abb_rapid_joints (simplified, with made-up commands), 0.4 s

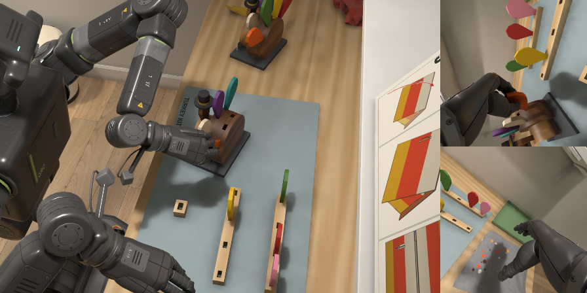R joints 122 65 -72 110 -94 97 -136, 464 -302 292, 0 0 -100, 100 0 0, 96, tips 15 -12 123, 21 106 124, 4 106 125, -13 107 122, -28 104 102. L joints 133 12 -109 118 70 -101 69, 462 83 174, 21 68 -70, -96 28 -2, 6, tips 15 -36 125, 21 -57 126, 4 -57 125, -10 -40 66, -21 -39 60. Torso joints 185. Base. Camera 634 -600 1073, -12 61 -78, 98 19 0
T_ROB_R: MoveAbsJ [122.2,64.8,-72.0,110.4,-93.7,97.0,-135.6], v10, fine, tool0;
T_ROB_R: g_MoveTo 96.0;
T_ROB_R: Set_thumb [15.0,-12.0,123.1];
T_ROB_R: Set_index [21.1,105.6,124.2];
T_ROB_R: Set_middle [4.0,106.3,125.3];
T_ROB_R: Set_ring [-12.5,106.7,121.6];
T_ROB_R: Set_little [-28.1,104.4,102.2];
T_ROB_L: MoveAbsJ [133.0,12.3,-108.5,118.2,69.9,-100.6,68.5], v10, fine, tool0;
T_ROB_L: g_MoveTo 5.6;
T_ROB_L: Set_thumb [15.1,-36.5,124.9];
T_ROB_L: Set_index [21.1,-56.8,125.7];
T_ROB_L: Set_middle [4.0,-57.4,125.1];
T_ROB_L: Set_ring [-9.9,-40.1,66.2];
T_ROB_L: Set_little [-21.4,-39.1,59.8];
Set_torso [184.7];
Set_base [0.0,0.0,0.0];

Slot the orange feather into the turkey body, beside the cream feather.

T_ROB_R: MoveAbsJ [122.2,64.9,-72.0,110.4,-93.6,97.0,-135.6], v10, fine, tool0;
T_ROB_L: MoveAbsJ [131.9,14.8,-110.5,120.1,67.3,-99.6,68.8], v60, fine, tool0;
T_ROB_L: g_MoveTo 0.0;
T_ROB_L: Set_thumb [15.1,-42.8,123.2];
T_ROB_L: Set_index [20.9,-53.4,124.7];
T_ROB_L: Set_middle [4.1,-54.9,124.1];
T_ROB_L: Set_ring [-10.0,-40.4,66.6];
T_ROB_L: Set_little [-21.1,-39.1,60.4];
Set_base [0.2,0.0,0.0];
